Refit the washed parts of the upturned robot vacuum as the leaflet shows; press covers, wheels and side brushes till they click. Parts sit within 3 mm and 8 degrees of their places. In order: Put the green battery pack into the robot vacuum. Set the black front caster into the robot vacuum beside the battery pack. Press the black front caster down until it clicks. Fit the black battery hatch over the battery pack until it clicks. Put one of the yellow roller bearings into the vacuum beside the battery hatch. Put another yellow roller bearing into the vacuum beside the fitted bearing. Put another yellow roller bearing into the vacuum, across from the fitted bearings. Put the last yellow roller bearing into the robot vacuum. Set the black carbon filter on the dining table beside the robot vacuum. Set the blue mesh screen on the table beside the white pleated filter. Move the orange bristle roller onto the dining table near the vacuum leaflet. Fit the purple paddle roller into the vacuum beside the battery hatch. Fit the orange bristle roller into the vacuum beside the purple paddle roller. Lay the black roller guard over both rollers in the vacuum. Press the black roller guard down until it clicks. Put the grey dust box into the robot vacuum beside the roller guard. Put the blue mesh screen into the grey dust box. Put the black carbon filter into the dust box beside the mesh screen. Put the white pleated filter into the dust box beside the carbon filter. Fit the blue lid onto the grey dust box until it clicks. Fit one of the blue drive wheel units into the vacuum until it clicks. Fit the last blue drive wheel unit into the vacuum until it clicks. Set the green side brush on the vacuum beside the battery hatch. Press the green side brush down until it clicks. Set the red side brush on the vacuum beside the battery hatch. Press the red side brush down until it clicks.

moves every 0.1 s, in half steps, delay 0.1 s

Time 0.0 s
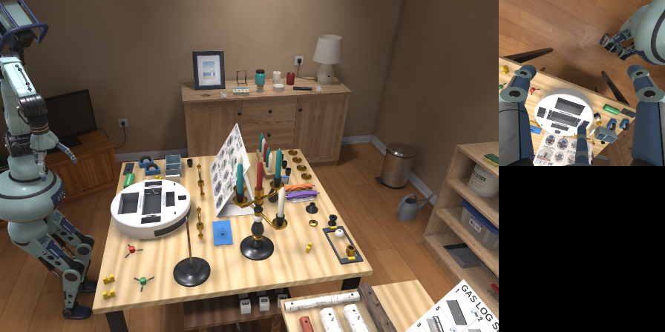C533 R312693546501600499493501600142t500418647i571541647m429541647e257616613

hold
R500492500
R503478500e498478499
R503464500500500497500e498458496
R506460499e497448498
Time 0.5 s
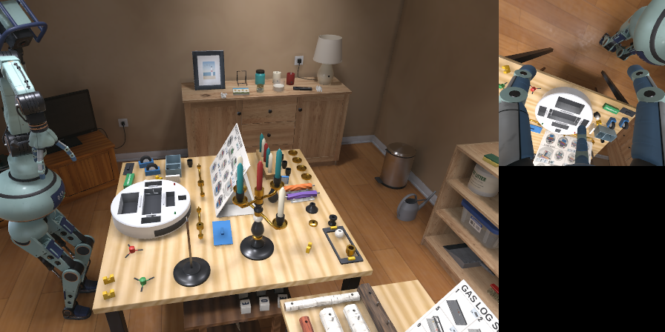C533 R311687546502600499493501600142t500418647i571541647m429541647e257612613

R504476501500500503500e499462494
R497492500
hold
hold
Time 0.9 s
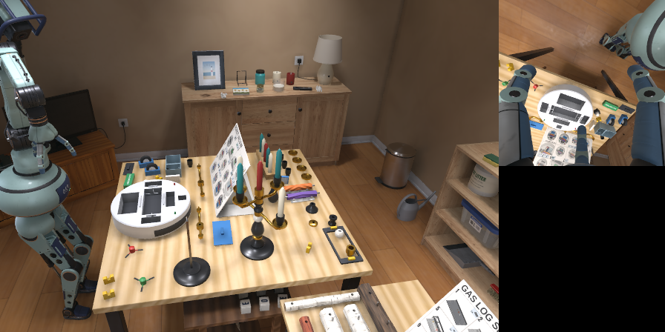C533 R312685546500600499493501600142t500418647i571541647m429541647e257607612

hold
hold
R512512517500506500500t500504500i496498500m504498500
R517526536500512500500t500512500i490494500m510494500
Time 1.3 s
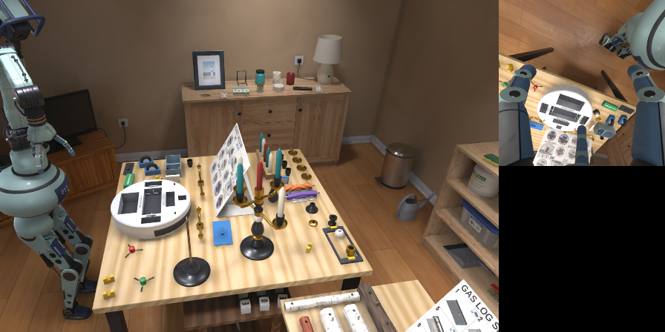C533 R312686547501600499495501600142t500419647i570540647m430540647e256607612

R524540560500520500500i490494500m510494500
R535552576500528500500t500510499i491495499m509495499
R538556581500534500500t500507500i497498500m503498500
R537556580500538500500i497498500m503498500
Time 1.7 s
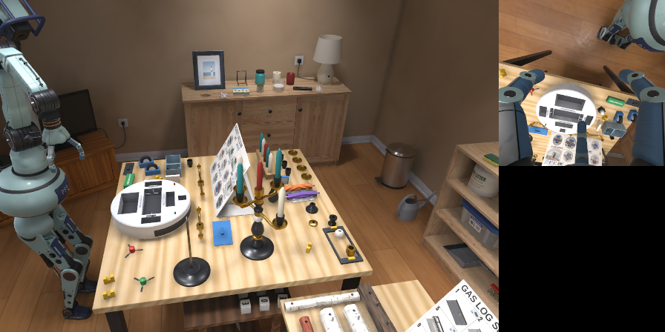C533 R319696562500600499514501599118t500433647i558534647m442534647e255607615

R535554576500538500500t500503502i488493501m512493501
R534552573500538500500t500498500i498499500m502499500
R534548570501538498500t500502500i494497500m506497500
R532546566501538498500t500500499i504503499m496503499
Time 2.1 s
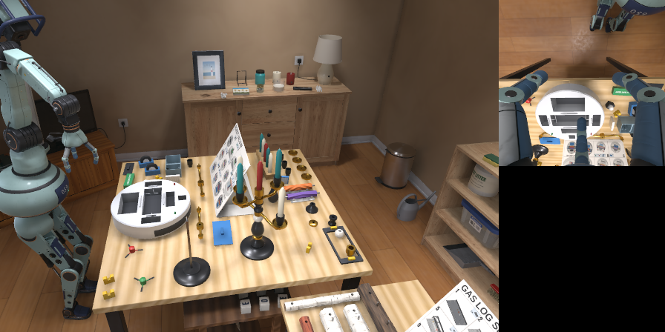C533 R327707578500600498542502591109t500434647i553530647m447530647e258607615

R531546565501538498500
R531546565501538498500
R531546565501538498500i502501500m498501500
R531546565501538498500
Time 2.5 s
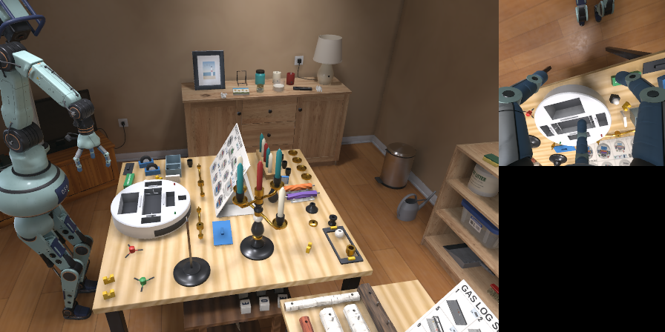C533 R333718593500600499566501575113t500435647i555532647m445532647e264608615

R531546565501538498500
R532548566501538498500
R532548566501538498500
R532548569501538498500
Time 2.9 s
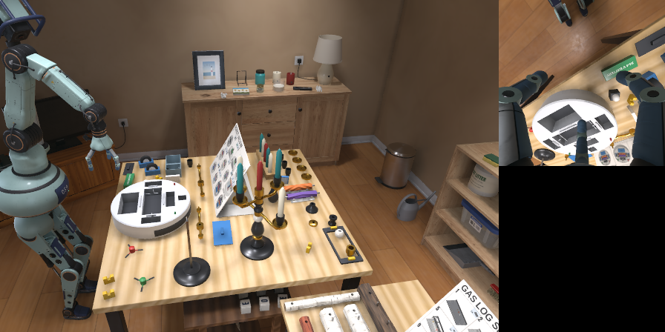C533 R340728607500600499585501553114t500435647i556533647m444533647e274611616

R533554572501538498500
R536560571503538500500
R535568568503536500500
R532574563501534498500
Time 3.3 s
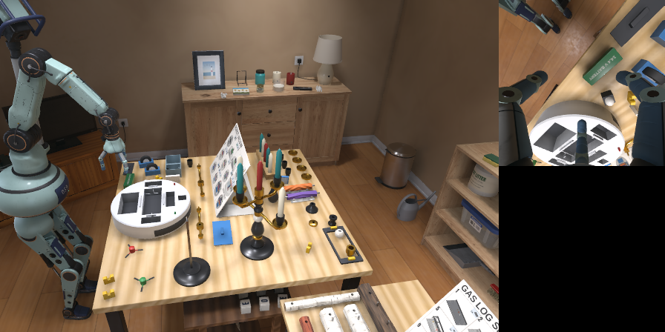C533 R347741623499600500596501527114t500435647i556533647m444533647e288617620

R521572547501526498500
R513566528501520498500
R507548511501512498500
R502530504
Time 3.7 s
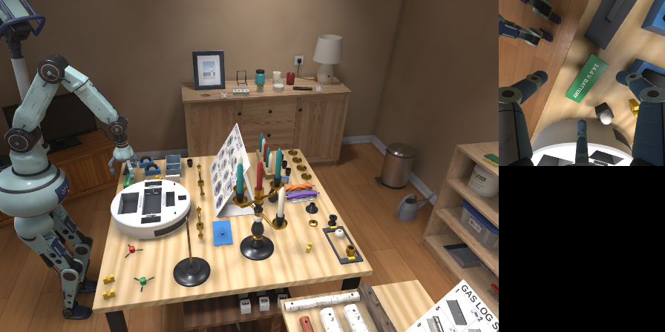C533 R351755630499600500599501512114t500435647i556533647m444533647e299624624

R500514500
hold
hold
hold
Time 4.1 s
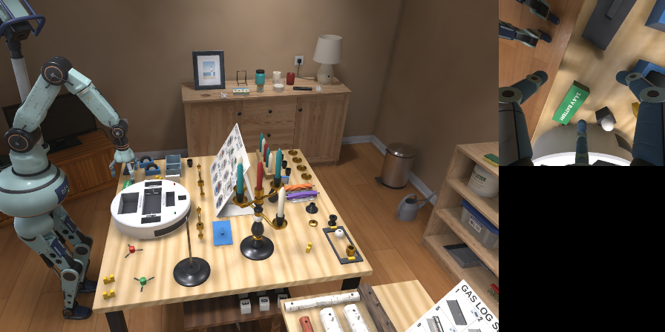C533 R351757630500600500599500511114t500435647i556533647m444533647e300625624

hold
R504496482
R506492464
R507496452500502500500
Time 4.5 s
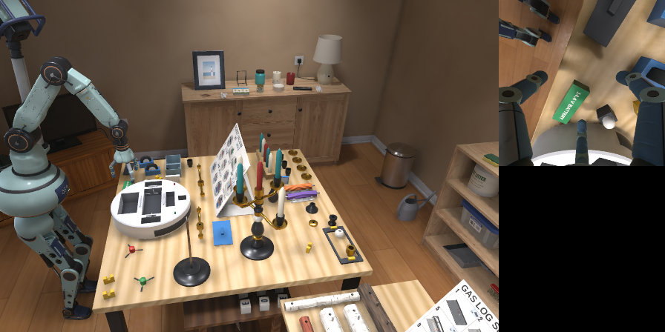C533 R351756626500600500599500511114t500435647i556533647m444533647e300624622

R508502448
R507506462
R504508478
hold
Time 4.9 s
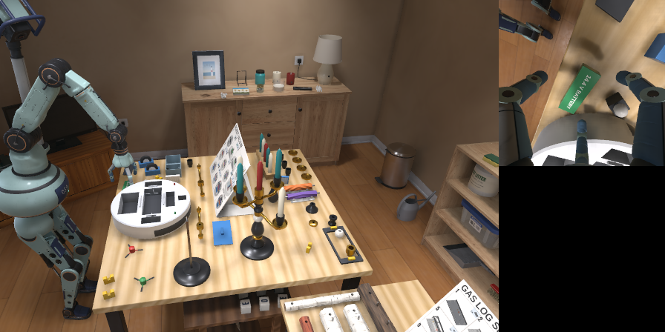C533 R353757618500600500599500511114t500435647i556533647m444533647e301625618

R500502497
hold
hold
hold
R493500499500512500500
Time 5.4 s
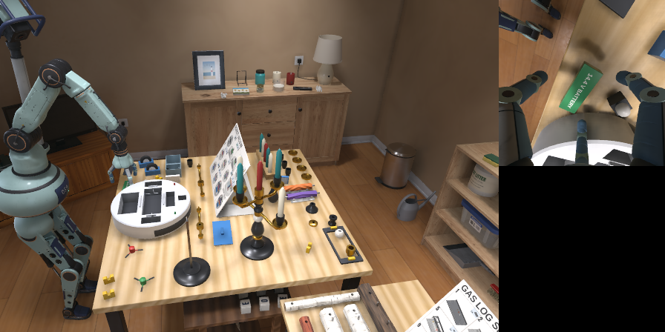C533 R353757618500600500599500511114t500435647i556533647m444533647e301625618

R483500499500526500500
R474498497500542500500
R468498498500554500500
R468500498499560502500
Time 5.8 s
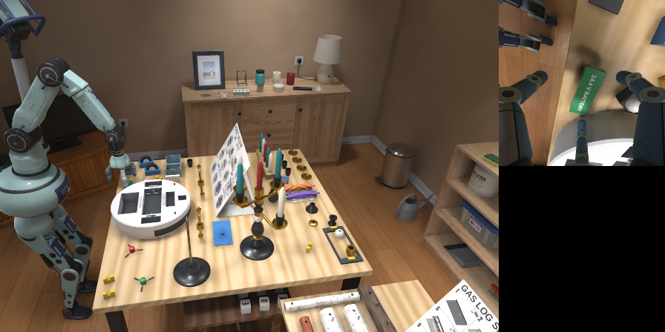C533 R348757617500600500598500481114t500435647i556533647m444533647e298623618

R471500498499562502500
R474500497498562499500
R473500499498562499500
R473498499500562500500
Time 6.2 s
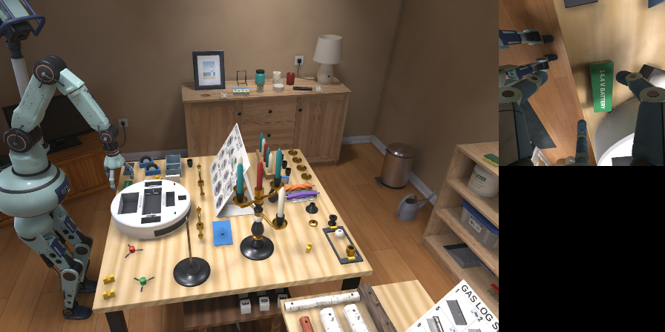C533 R342757617500600500579500438114t500435647i556533647m444533647e295621618

R476498499500560500500
R477500497499560502500
R477500497499562502500
R477500497500562500500
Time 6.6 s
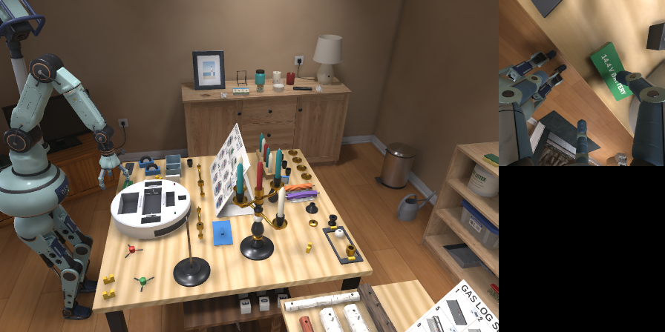C533 R336757616500600500543500410114t500435647i556533647m444533647e293620618

R483500499500562500500
R498500499500562500500
R516500500500562500500
R524500499499560502500
